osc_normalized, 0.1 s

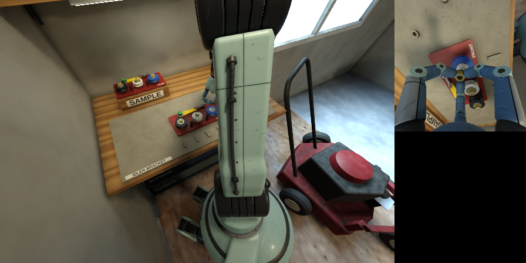R 170 -370 87, 0 -1 -100, -8 100 -1, 16, tips 0 -17 131, 14 8 130, -13 8 130. Base. Camera 10 144 574, 27 -54 -80, -90 -44 0

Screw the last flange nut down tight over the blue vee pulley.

[0.004, 0.011, -0.013, 0.003, -0.002, 0.010, 0.98, 0.000, 0.000, 0.000, 0.000, 0.000, 0.000, 0.000, 0.000, 0.000, 0.000, 0.000, 0.000]
